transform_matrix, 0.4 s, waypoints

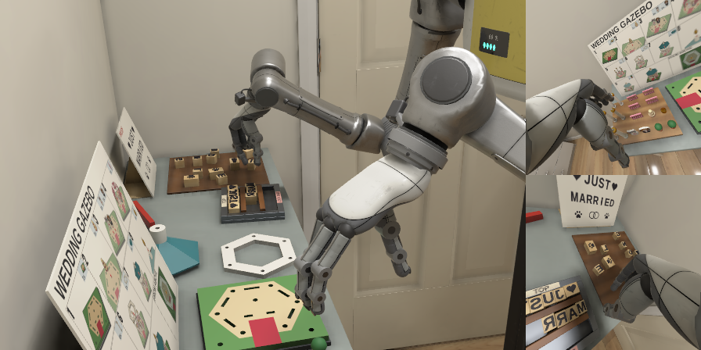R 372 -536 72, -6 20 -98, 26 -94 -21, 16, tips 15 28 134, 17 74 135, 7 47 80, -11 43 71. L 551 199 218, 0 0 -100, -100 0 0, 104, tips 9 10 133, 25 -112 135, 6 -113 135, -11 -113 131. Base. Camera 866 688 596, -36 -84 -39, -91 41 -5
right matrix: 0.964 0.259 -0.058 0.372 0.265 -0.943 0.203 -0.536 -0.002 -0.211 -0.977 0.072; gripper: 0.016; thumb: 0.015 0.028 0.134; index: 0.017 0.074 0.135; middle: 0.007 0.047 0.080; ring: -0.011 0.043 0.071
left matrix: 0.000 -1.000 -0.002 0.551 -1.000 0.000 0.000 0.199 0.000 0.002 -1.000 0.218; gripper: 0.104; thumb: 0.009 0.010 0.133; index: 0.025 -0.112 0.135; middle: 0.006 -0.113 0.135; ring: -0.011 -0.113 0.131
base: 0.000 0.000 0.000

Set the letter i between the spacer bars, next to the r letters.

right matrix: 0.951 -0.308 0.024 0.347 -0.309 -0.946 0.094 -0.598 -0.007 -0.097 -0.995 0.072; index: 0.017 0.073 0.135
left matrix: 0.000 -1.000 -0.002 0.552 -1.000 0.000 -0.001 0.200 0.001 0.002 -1.000 0.218
